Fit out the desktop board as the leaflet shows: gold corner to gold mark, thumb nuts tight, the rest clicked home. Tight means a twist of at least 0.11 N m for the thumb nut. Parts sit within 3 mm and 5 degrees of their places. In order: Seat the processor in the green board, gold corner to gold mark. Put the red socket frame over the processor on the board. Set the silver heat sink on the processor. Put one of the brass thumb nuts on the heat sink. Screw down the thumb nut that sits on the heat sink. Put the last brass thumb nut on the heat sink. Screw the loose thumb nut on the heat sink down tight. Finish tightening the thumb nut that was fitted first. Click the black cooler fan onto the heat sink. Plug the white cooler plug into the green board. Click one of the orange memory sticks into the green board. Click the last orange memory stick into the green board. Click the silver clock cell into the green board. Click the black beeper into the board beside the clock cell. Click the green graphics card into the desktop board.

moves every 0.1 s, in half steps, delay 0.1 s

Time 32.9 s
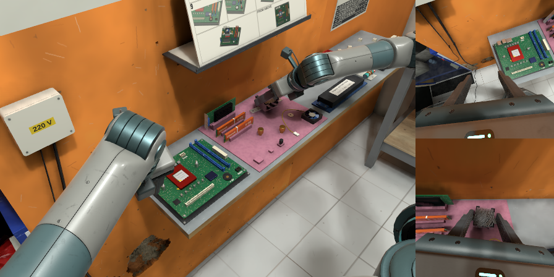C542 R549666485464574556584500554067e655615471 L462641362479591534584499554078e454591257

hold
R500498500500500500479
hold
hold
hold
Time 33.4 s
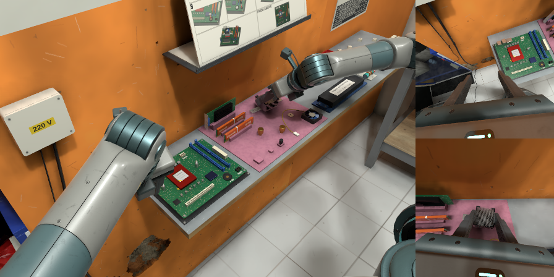C542 R549666485464574556584500554055e655615471 L462641362479591534584499554078e454591257

R502494498
R502484498
R502470494
R506458466500498502500e496482504
R513452435500496500500e490480505
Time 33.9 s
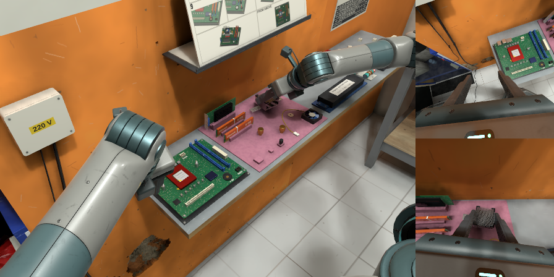C542 R549664485464574556584500554055e655615471 L462641362479591534584499554078e454591257

R515450401500496500500e477484506
R515450383500496500500e458490505
R499454374500494500500e430496503 L502498498
R479462372500494500500e400502501
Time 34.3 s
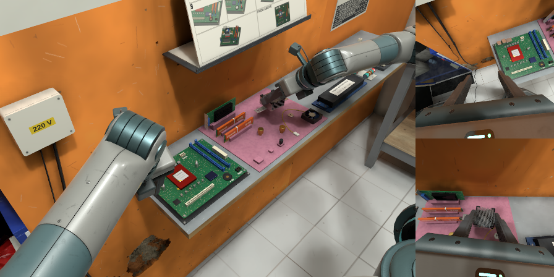C542 R551656471462574556583500556055e652612472 L462641362479591534584499554078e454591257

R451474378498494500500e370492497
R428484386498494500500e348462491
R411490393500494500500e341434486
R403494401500494500500e341414476
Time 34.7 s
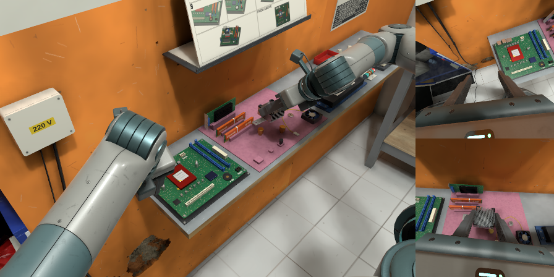C542 R545651449460574554581501559055e632610472 L462641362479591534584500554078e454591258

R401496403500494500500e346404465
R403496407500494500500e351410451
R403496407500494500500e360420440
R403498407500494500500e371450432
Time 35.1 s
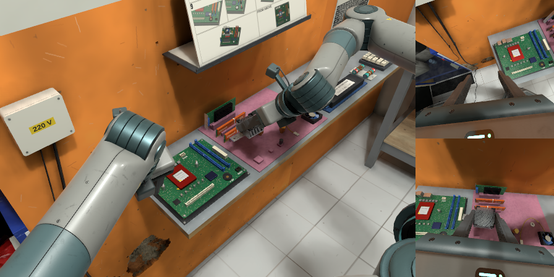C542 R527650432459574553579500561055e603594465 L462641362479591534584499554078e454591257

R403494407500494502500e383474429
R403496407498494502500e391496424
R402496409500494502500e399504423
R398498414500494502500e407506421
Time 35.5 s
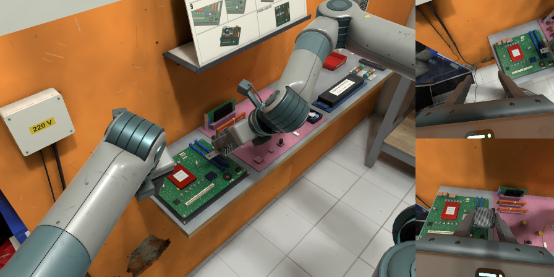C542 R509650415457574552577500564055e581587453 L462642362479591534584499554078e454592258

R391504434500492502500
R385510460
R405524487500494502500
R434534501
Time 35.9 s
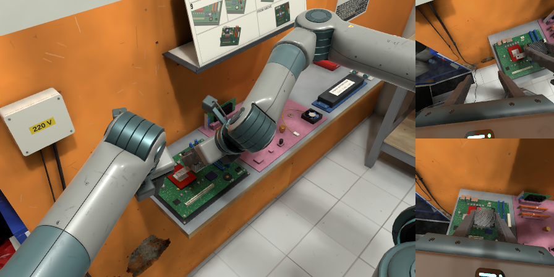C542 R489651403456574550575500566055e566588439 L462642361479591534584499554078e454592258

R467526508500496502500
hold
R500500502
hold
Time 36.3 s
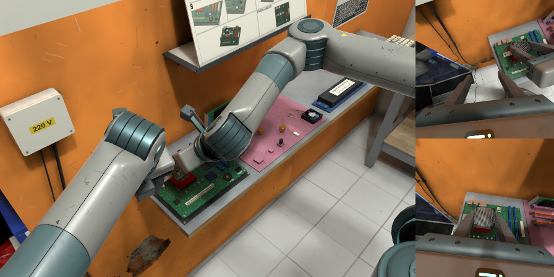C542 R480656403454574549573500568055e563592436 L462642362479591534584499554078e454592258

hold
R504504500
R504512500
R504516500
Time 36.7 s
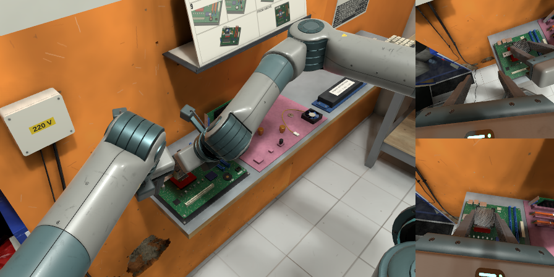C542 R480657403454574549573500568055e563592436 L462642362479591534584499554078e454592258

R502516500
R502516500500498500500
R504516500
hold
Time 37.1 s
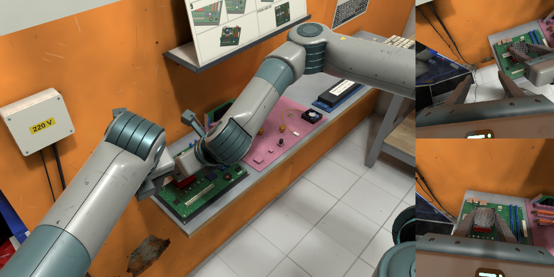C542 R480660403454574549573500568055e563595436 L462642362479591534584499554078e454592258

R502502500
hold
hold
R502502500500500500510
R502502500500500500507
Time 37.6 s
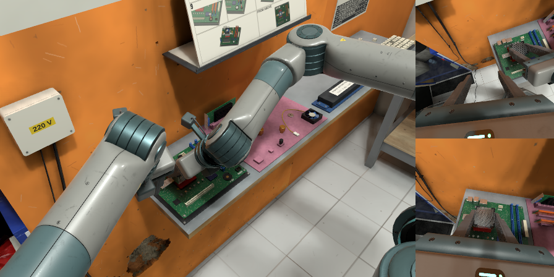C542 R480661403454574549573500569055e563595436 L462641362479591534584499554078e454592258

hold
hold
R504492498 L500496496500498500500
R504470500 L484490477500490500500
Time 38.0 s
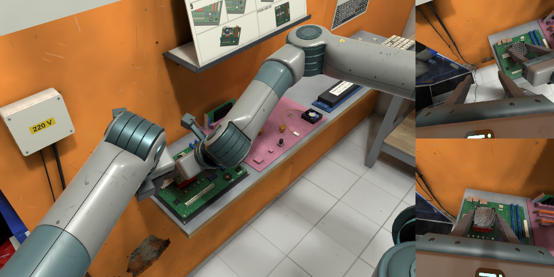C542 R480662403454574549573500569062e563596435 L462642362479591534584499554078e454592258

R506448502 L461486453498480498500
R523448516496500498500 L439480429496470498500
R546468531494500494500e537472541 L430476415496466498500e513496463
R565490547491500491500 L436478421496470498500
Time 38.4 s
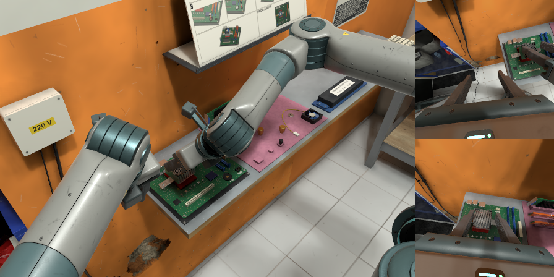C542 R481655403454575548573500569062e564592437 L456640355476592531578499562078e456591252

R572500553491500491500 L448482438498476498500
R574506554489502491500 L469488462
R574508554491502491500e541508537 Le505486488
R574508554491500491500e570498555 Le502488498
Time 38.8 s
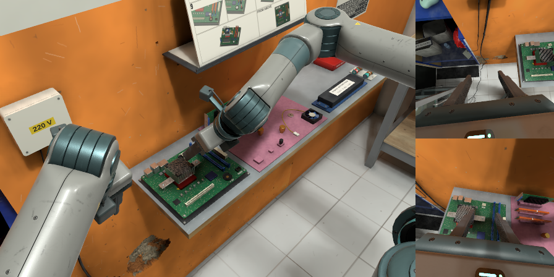C542 R494655413459580544573500568062e575590448 L446637343473593526568499574078e459591243

R576506554491500491500
R578508556489500491500
R576506554489500489500
R574506554489500489500
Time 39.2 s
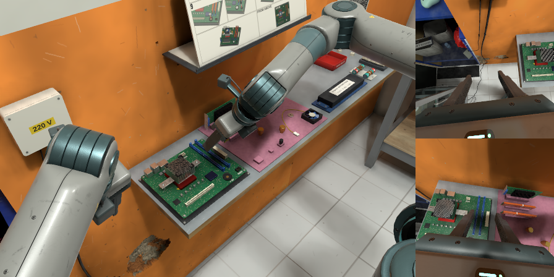C542 R507657423463585539573500568062e588590458 L446637343473593526568499574078e460589242

R574506554491500489500
R574508554491500491500e586498536
R574508554491500491500e586496534
R576508554491500491500e586496530
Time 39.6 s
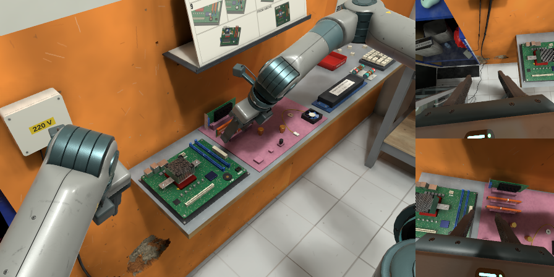C542 R518658432468588534573500569062e603590465 L446637343473593526568499574078e460589242

R576506554491500491500 Le500498504
R574506556491500491500
R572508551491500491500
R563520543491500491500
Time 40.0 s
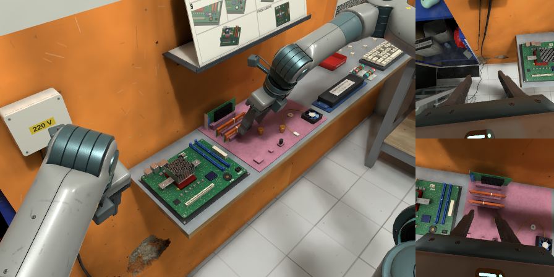C542 R531659442473592529573500569062e619589471 L446637343473593526568499574078e460589242

R548526534492500493500
R529522520
R513510509
R504500500500502498500
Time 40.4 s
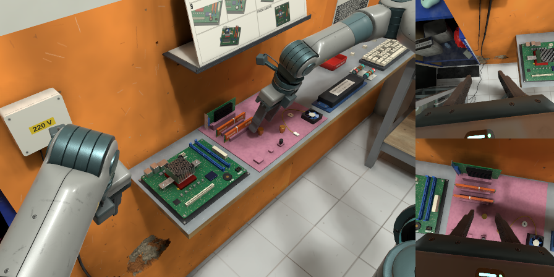C542 R540663449477594524573500569062e630591473 L446637343473593526568499574078e460589242

R502498498
hold
R502500500500500500468
R502508498
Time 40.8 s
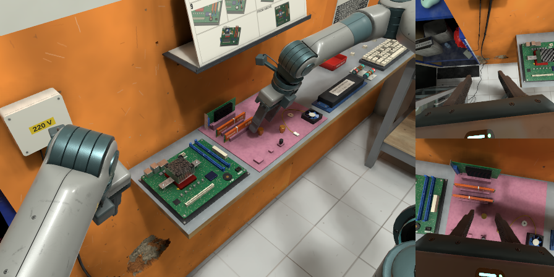C542 R540664448478594524573500568062e630591473 L446637343473593526568499574078e460589242

R502518496
R502526496
R502526498
R502516500
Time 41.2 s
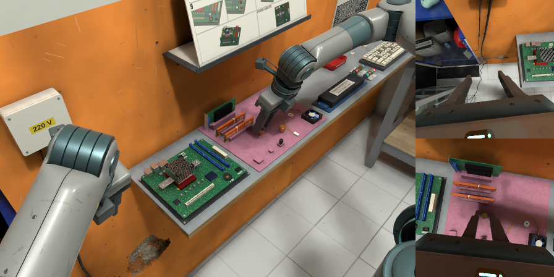C542 R540667448478594524573500568030e629593473 L446637343473593526568499574078e460589242

hold
hold
hold
R502500498500500502479
hold
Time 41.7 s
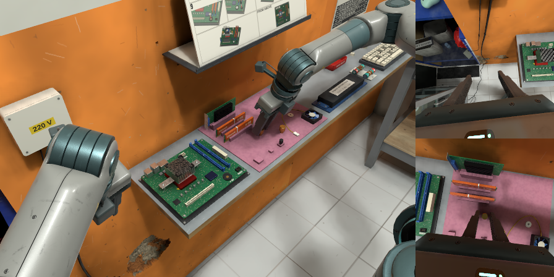C542 R540669448478594524573500568030e629594473 L446637343473593526568499574078e460589242

hold
R504498500
R504492500
R504480500
R497458490
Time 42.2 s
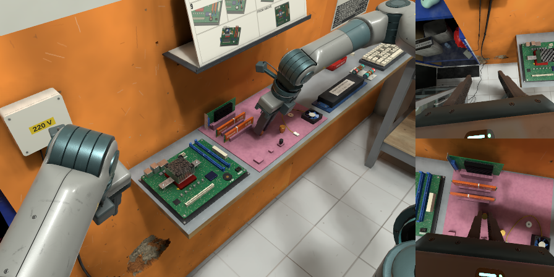C542 R540669448477594524573500568016e630595473 L446637343473593526568499574078e460589242

R484434473e468458494
R466422449e437450487
R445424428e409450479
R426442414e384462468
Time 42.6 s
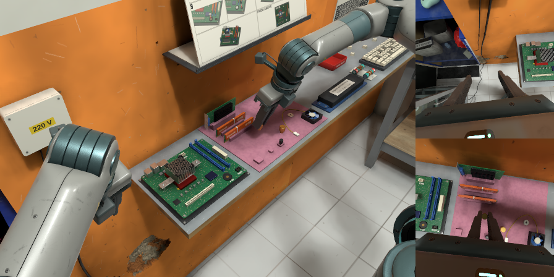C542 R539661446477594524573501568016e625589472 L446637343473593526568499574078e460589242

R412466407
R406484407
R403494407
R403496407
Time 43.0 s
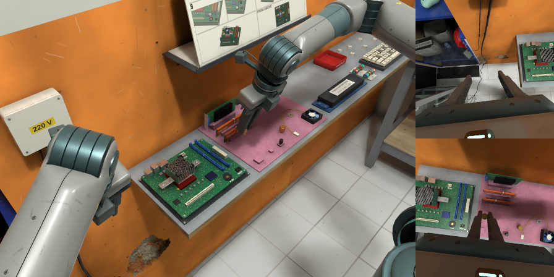C542 R525652430477594524573500568016e604583466 L446637342473593526568499574078e460590242

R403498407
R403498407e387498426
R403498407
R402498409
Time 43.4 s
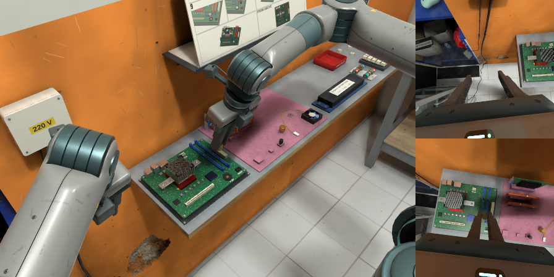C542 R505652412478594524573500568016e583584453 L446637343473593526568499574078e460589242

R402498409
R397502422
R388508444
R394520470
